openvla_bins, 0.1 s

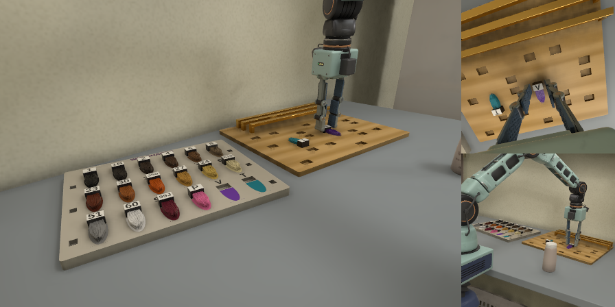R 258 -86 766, 2 90 43, 85 -24 46, 36. Base. Camera 275, -4 -92 -40

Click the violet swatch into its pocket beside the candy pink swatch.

128 128 128 128 128 128 0 128 128 128
